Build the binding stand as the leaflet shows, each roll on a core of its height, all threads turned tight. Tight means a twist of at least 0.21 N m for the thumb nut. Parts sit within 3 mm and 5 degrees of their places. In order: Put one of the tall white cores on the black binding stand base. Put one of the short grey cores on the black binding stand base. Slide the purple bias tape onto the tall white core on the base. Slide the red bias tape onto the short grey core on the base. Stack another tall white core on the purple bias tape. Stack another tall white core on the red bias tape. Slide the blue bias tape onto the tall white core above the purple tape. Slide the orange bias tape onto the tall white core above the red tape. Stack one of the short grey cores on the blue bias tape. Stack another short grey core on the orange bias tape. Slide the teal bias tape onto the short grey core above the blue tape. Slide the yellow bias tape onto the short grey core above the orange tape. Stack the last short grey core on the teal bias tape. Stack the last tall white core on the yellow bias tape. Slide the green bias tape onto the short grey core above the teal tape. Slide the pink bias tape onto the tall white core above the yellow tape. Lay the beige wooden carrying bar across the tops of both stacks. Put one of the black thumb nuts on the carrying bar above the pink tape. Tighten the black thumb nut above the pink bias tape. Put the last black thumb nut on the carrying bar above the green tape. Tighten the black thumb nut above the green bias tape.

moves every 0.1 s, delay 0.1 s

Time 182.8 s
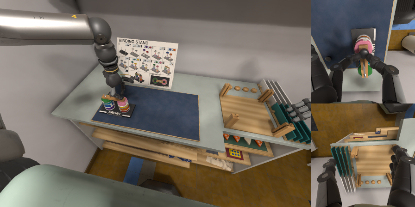C550 R644590308500600501402500520126t500425645i523574647m500574647r477574647e629503236 L453613358500600501459501409011t500515645i523397629m500487646r477398629e398521312 E512550

L499503498499552500500t500501500
L499503499500553500500t500501500
L499503499500552500500
L499502499500551500500
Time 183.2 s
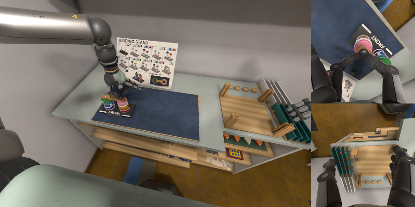C550 R644590309500600501402500520126t500425645i523574647m500574647r477574647e628503236 L453614358500600500406500465011t500515645i523397629m500486646r477398629e398519312 E512550

L498502499500552500500e506493500
L498502499500553500500
L499502499500552500500t500502501e502501502
L498502499500552500500
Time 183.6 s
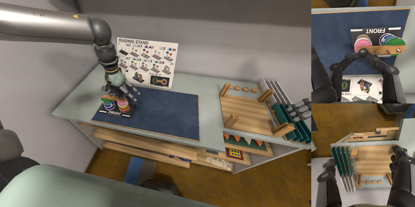C550 R644590309500600501402500520126t500425645i523574647m500574647r477574647e628503236 L453614358500600500409500541012t500515644i523397629m500486646r477398629e400516311 E512550

L498502499500552500500
L498503499500552500500m500500501e501501501
L498503499500551500500
L498502499501551500500
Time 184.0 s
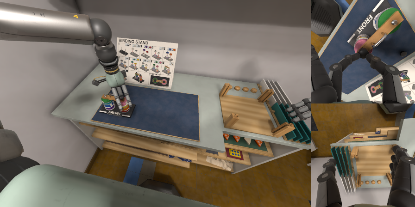C550 R644590309500600501402500520126t500425645i523574647m500574647r477574647e628503236 L453614358500600500464500593013t500516645i523397629m500485646r477398629e399516311 E512550

L498503499501552500500e501501501
L498503499500552500500e499506503
L497503500500552500500t500499500m500501501
L497503500501552500500
